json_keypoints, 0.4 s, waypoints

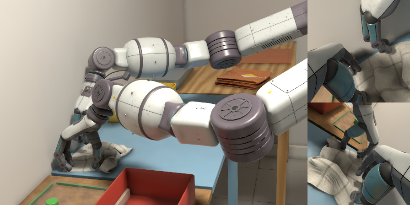R 942 -9 53, 9 -2 -100, 30 95 1, 43, tips 21 26 153, 30 90 155, 6 90 154. L 928 132 21, 0 1 -100, -100 1 0, 56, tips 21 -20 153, 30 -96 155, 6 -96 155. Base. Camera 489 1359 645, 16 -93 -33, -99 -14 -6
{"right": {"points": [930.7, -6.8, 172.7, 932.6, -39.0, 52.8, 951.4, 21.5, 53.6], "thumb": [21.3, 26.4, 153.3], "index": [29.9, 90.1, 154.6], "middle": [5.7, 90.4, 154.5]}, "left": {"points": [928.2, 131.8, 140.8, 890.4, 132.7, 20.7, 966.4, 132.1, 20.8], "thumb": [21.3, -19.8, 153.1], "index": [29.7, -96.2, 154.9], "middle": [5.9, -96.2, 154.6]}, "base": [0.0, 0.0, 0.000]}

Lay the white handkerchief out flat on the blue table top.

{"right": {"points": [941.0, -7.5, 133.8, 945.9, -41.3, 14.4, 963.5, 20.8, 14.9], "thumb": [21.5, 26.1, 153.3], "index": [29.8, 90.2, 154.6], "middle": [5.7, 90.6, 154.4]}, "left": {"points": [928.3, 131.6, 135.8, 890.5, 132.6, 15.7, 966.6, 132.0, 15.8], "thumb": [20.3, -19.8, 154.1], "index": [29.7, -96.5, 155.0], "middle": [5.9, -96.5, 154.7]}, "base": [0.0, -0.1, 0.000]}
